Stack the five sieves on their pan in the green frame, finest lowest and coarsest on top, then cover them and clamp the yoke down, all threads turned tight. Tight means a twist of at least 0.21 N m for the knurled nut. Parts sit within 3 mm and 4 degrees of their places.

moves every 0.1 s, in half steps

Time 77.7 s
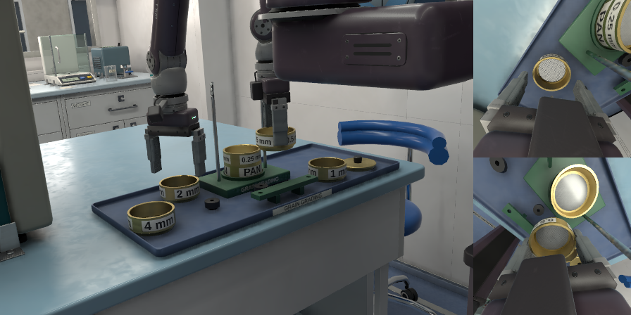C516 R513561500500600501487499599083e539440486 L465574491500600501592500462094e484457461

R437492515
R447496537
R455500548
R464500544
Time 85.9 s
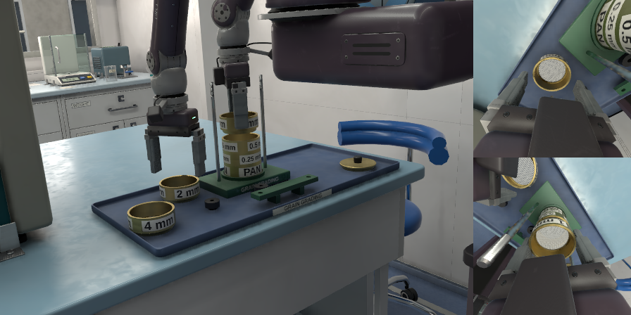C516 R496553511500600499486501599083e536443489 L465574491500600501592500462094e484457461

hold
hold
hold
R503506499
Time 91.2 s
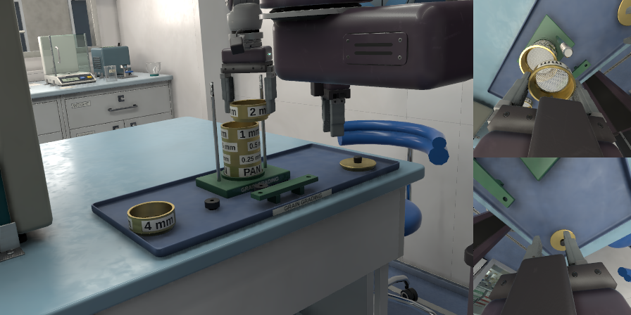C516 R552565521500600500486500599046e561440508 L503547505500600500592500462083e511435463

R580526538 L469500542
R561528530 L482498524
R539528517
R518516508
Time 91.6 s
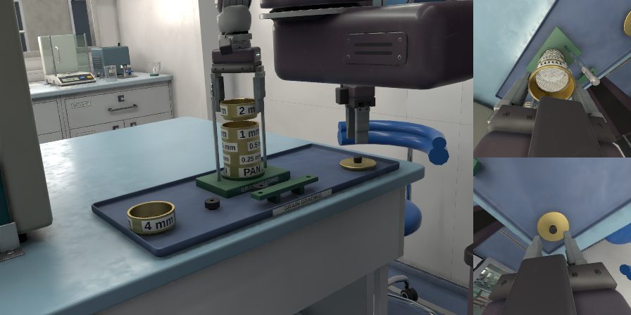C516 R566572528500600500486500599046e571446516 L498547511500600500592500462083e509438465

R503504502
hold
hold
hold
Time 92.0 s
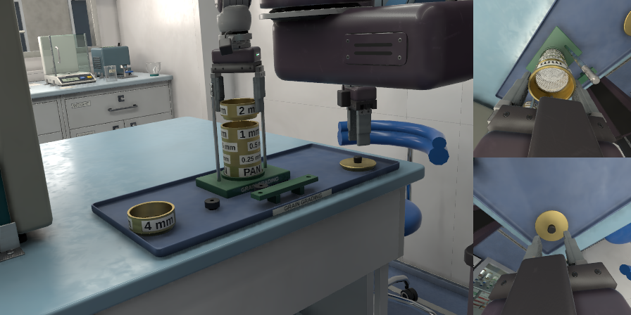C516 R566573529500600500486500599046e571447516 L498547511500600500592500462083e509438465

hold
hold
R499498497 L498498495
hold
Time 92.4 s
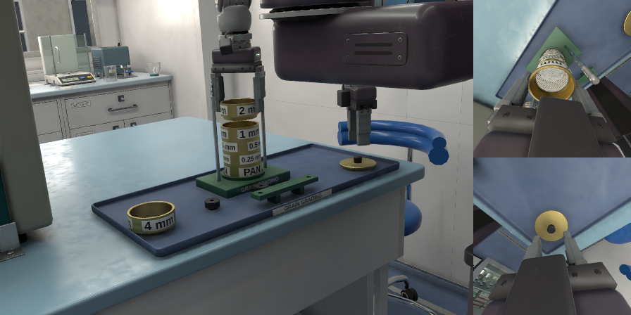C516 R566573529500600500486500599046e571447516 L498547511500600500592500462083e508438465

L499498497
R499498497
hold
L500502496
L499508493
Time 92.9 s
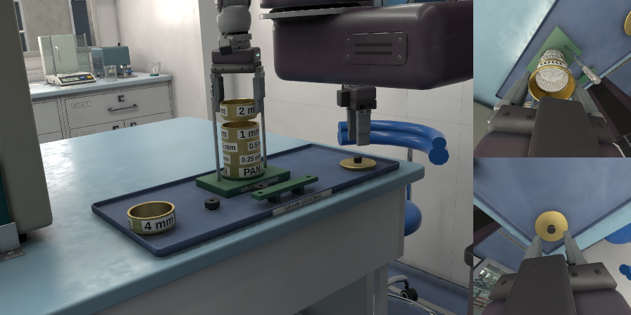C516 R566573529500600500486500599046e571447516 L498548511500600500592500462083e508438465

L498514492
L498516492
L498514495
L499514497
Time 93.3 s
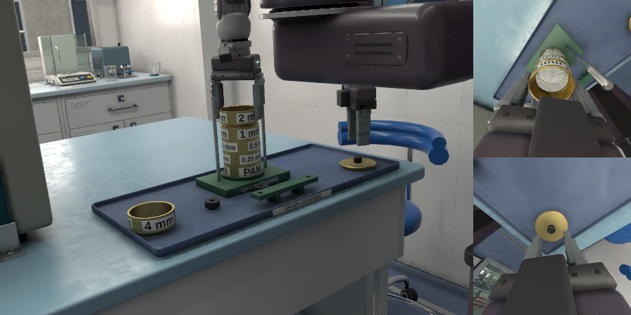C516 R566573529500600500486500599046e571447516 L498551510500600500592500462083e508441466

L501510498
hold
hold
hold
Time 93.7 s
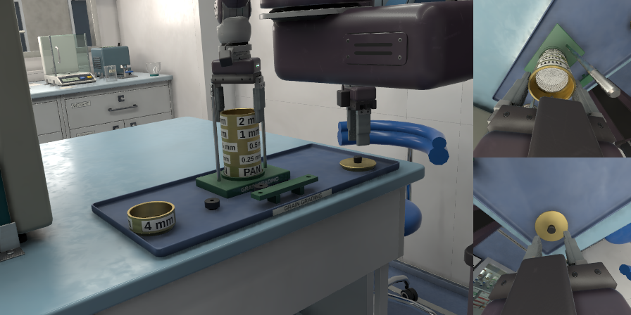C516 R566573529500600500486500599046e571447516 L498553510500600500592500462083e508442466

L499500497500500500511
hold
hold
hold
L500482496
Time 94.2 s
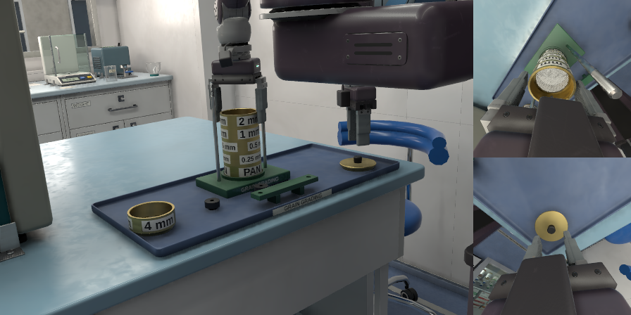C516 R566573529500600500486500599046e571447516 L498553510500600500592500462094e508442466

L500454496
L511442485
L528452463
L539472444
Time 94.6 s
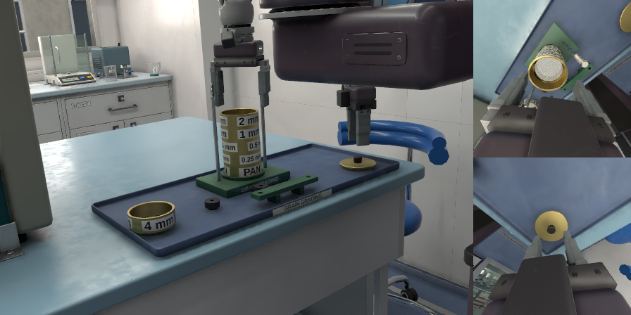C516 R566573529500600500486500599046e571447516 L501543506500600500592501462094e510433461

L541490431
L523510423498502499500
L488524420498506499500
R498498499 L456534424498508499500
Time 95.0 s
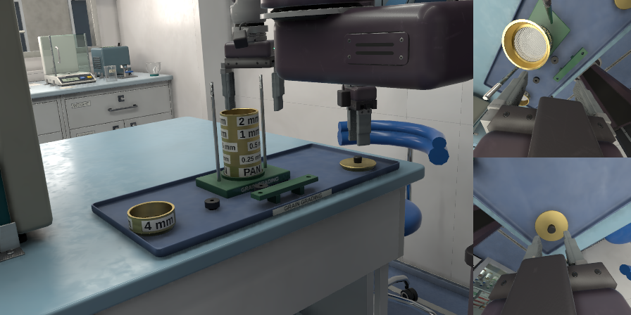C516 R566573529500600500486500599046e571447516 L505544491500600501591501460094e512427456

Re501500498 L435540433498508499500e448512498
L425542437500508500500
L423542438499508502500
L423540441499508502500
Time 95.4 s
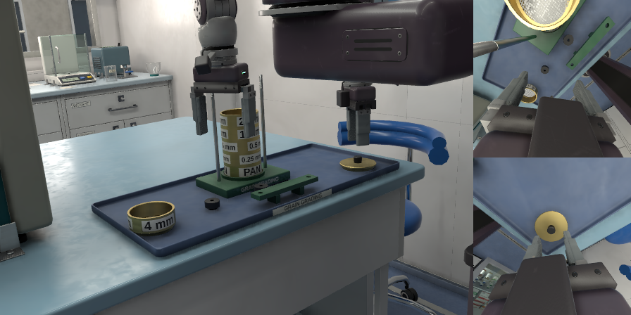C516 R566573529500600500486500599046e571447516 L491553478501600500589499454094e499431454

L423540441501508503500
L422540440501508503500
L422542440499508502500
L421542441499508502500
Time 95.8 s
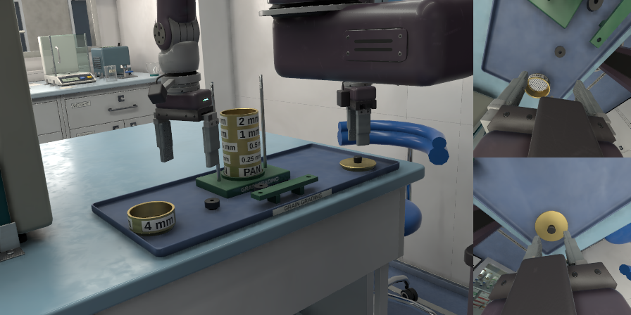C516 R566573529500600500486500599046e571447516 L474562466501600500586500449094e483439449

L422542442501508503500
L435540449501506503500
L456540464499504502500
L475530479
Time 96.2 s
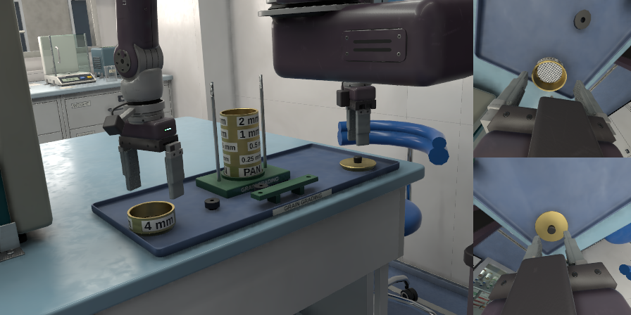C516 R566572529500600500486500599046e571447516 L459571454501600501583500444094e471447442

L492512491
hold
hold
hold
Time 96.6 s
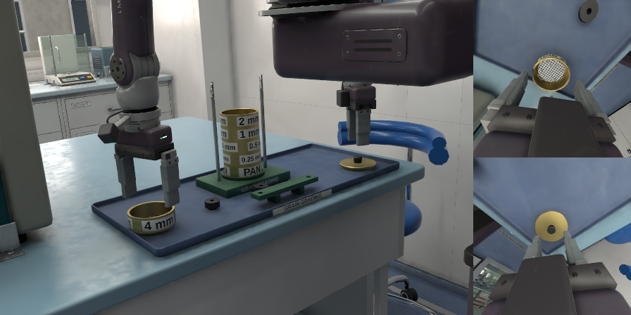C516 R566573529500600500486500599046e571447516 L457574453500600500583500444094e470449442

L500520500
L497542501
L497544501
L500536500
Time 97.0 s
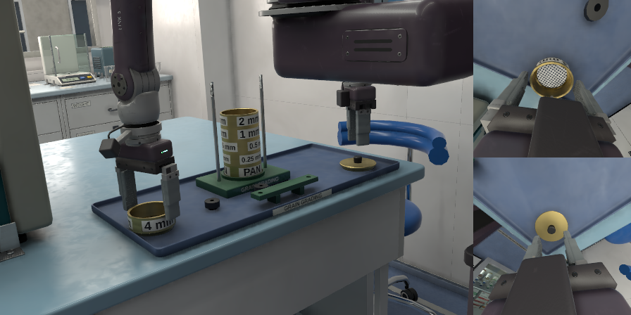C516 R566573529500600500486500599046e571447516 L457582453500600500583500444094e469456443

L503520499
hold
L502498497
L501498498499500502478
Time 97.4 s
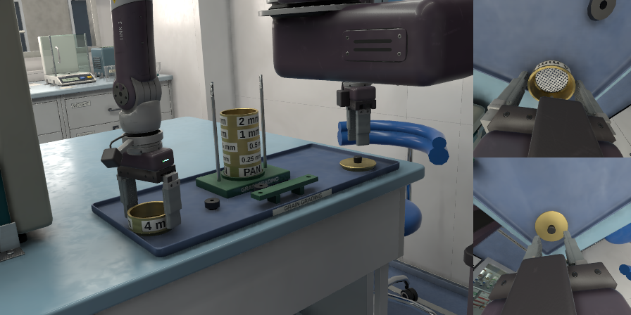C516 R566573529500600500486500599046e571447516 L457584453500600500583500444094e468459443

hold
L501498498
hold
hold
hold
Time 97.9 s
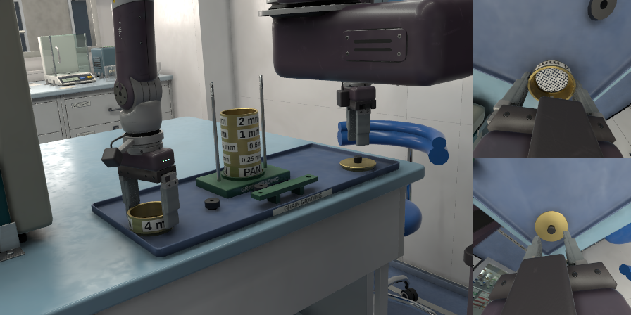C516 R566573529500600500486500599046e571447516 L457584453500600499583500444083e469459444

L501470498
L503440502
L518424513500498500500
L537422523501496498500
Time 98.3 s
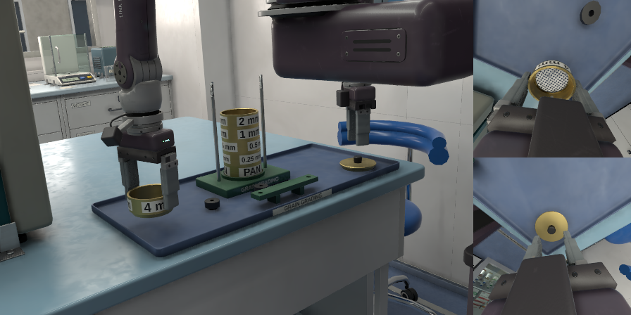C516 R566573529501600500486500599046e571447516 L459574454499600500583501445083e472449443

L553430537501494498500
L564440545501490498500
L571444549499490497500
L571446549499490497500
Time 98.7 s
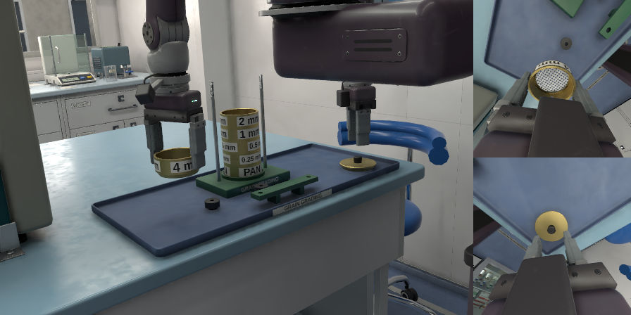C516 R566573529501600500486500599046e571447516 L470561462499600500586501449083e484436448

L571446549501490498500
L571446549501490498500
L571446549501490498500
L571446549501490498500
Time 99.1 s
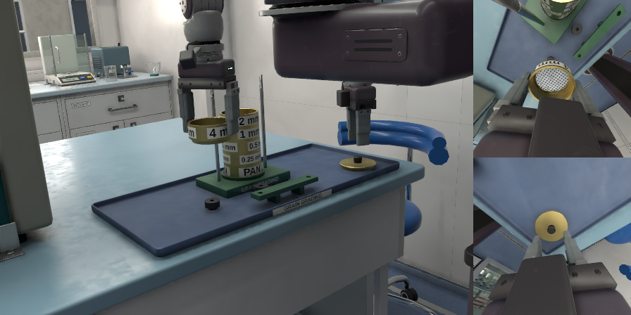C516 R566573529500600500486500599046e571447516 L486548475499600500590501457083e499427450

L573452550499492497500
L573462553499494497500
L572474559501496498500
L565484564
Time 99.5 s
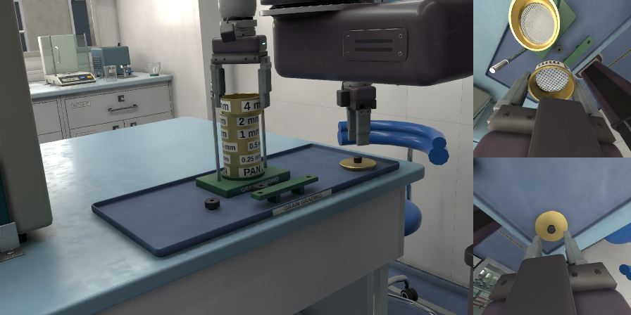C516 R566573529500600500486500599046e571447516 L502540487499600499592501462083e511423453

L536492566
L504496566
L479500562
L464502555503500499500
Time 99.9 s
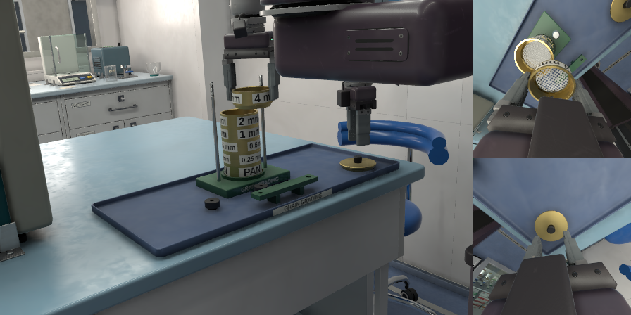C516 R566573529500600500486500599046e571447516 L505540500500600499592500462083e512428459

L463500548
L471498539
L484498521
hold
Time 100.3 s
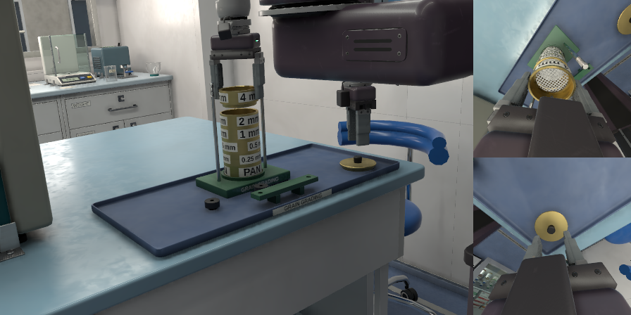C516 R566573529500600500486500599046e571447516 L498540510500600500592500462083e509433463

hold
hold
L500506496
L498514495
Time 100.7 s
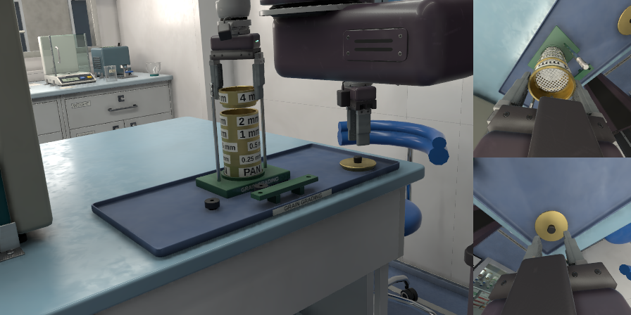C516 R566573529500600500486500599046e571447516 L498541510500600500592500462083e509433463

L498516496
L498516495
L500514496
L501512498
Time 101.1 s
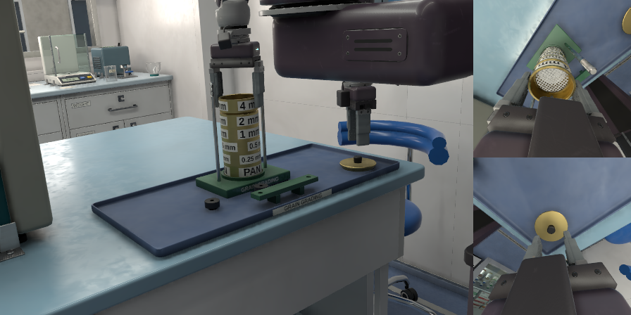C516 R566573529500600500486500599046e571447516 L498544510500600500592500462083e508436464

L501506498
hold
hold
R500520496
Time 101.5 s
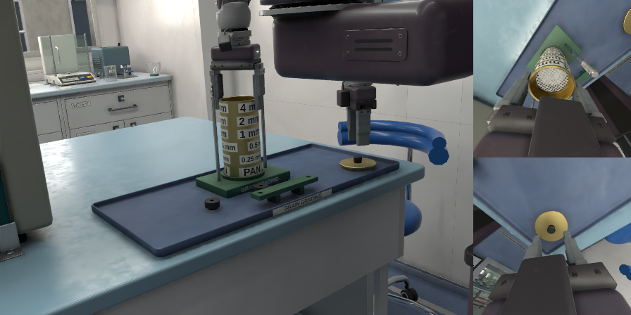C516 R566573529500600500486500599046e571447516 L498546510500600500592500462083e508436464

R500542496
R500546496e500546504 Le500502500
R499538497e503540499 Le500500500
R499520497e502522501
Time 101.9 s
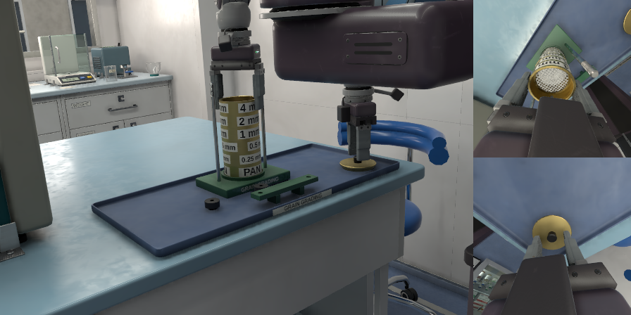C516 R566582528500600500486500599046e570456517 L498546510500600500592500462083e508436464

Re502504501
hold
R501498498502500501464 L499500497500500500511
hold
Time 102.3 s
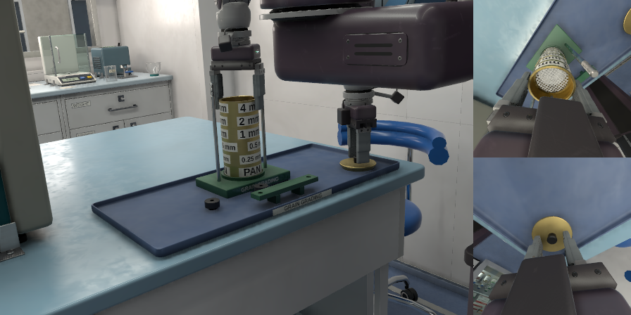C516 R566583528500600500486500599029e571457517 L498546510500600500592500462094e508437464

hold
hold
hold
hold
R499468497 L500468496
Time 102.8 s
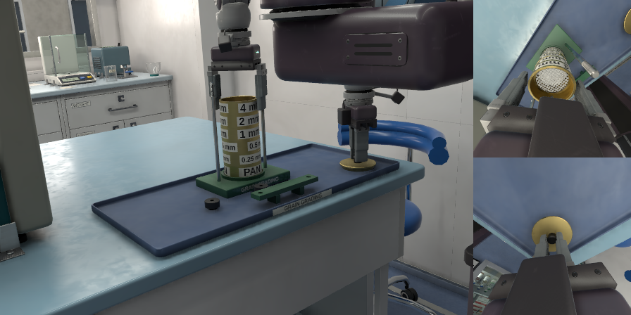C516 R566582528500600500486500599019e571457517 L498545510500600500592500462094e508437464

R498436496 L504440493
R487418490 L518444471
R471412482 L536462449
R451420472 L542484434
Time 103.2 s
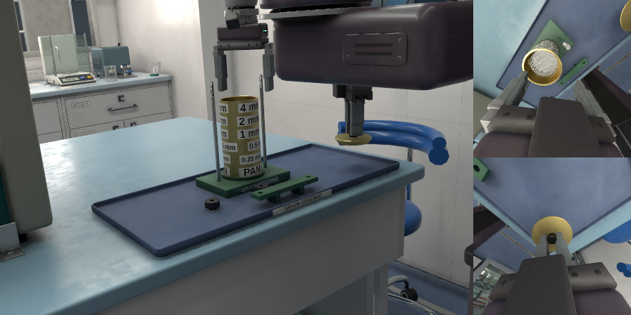C516 R561565526500600501487499599019e570442511 L503535503499600501592501462094e511426458

R436432464 L541504427501502498460
R429438460 L523528423499512497460
R426438460 L500548422498522499460
R426438460497500501500 L480564426499528502500
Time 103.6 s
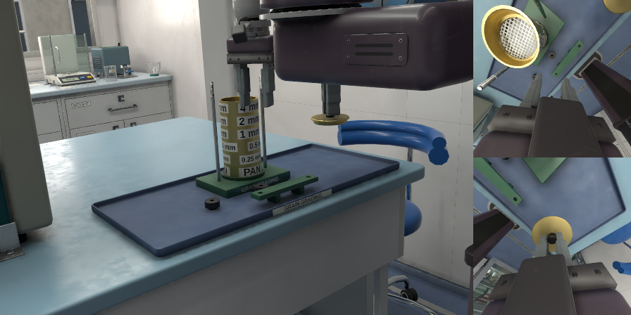C516 R546551518500600501487499599019e563430499 L507543486500600500587500451040e513423454

R427438459 L469572429499530502500
R427438459 L465574432500532500500
R427438459 L462574433500532500500
R426444456 L463572435499532502500
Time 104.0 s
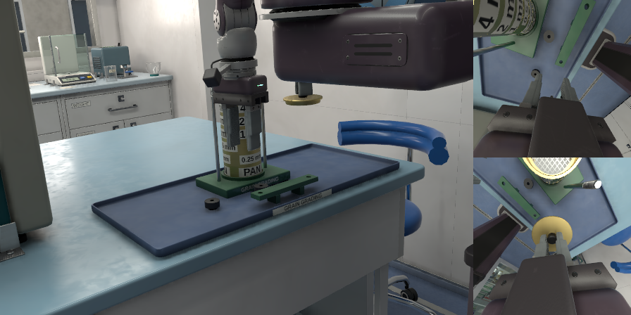C516 R532539510500600501487499599019e559421488 L500558473500600500575500434040e505433456

R424452452 L466570439501530503500
R418466449 L476562454502522501500
R416480453 L485546473500512500500
R424492480 L493524489
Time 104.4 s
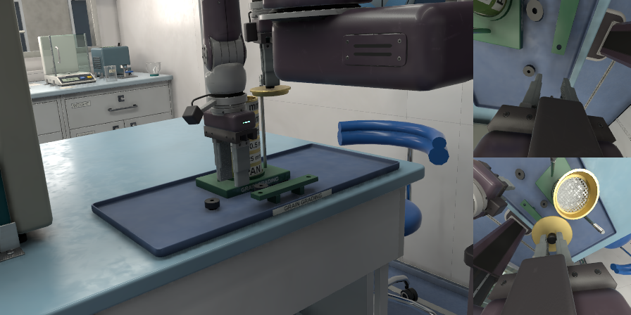C516 R512532499500600500486500599019e552420479 L494572463501600500562500422040e497445457

R431498512e480512503 Le505510482
R443500536
R452500549
R460500546
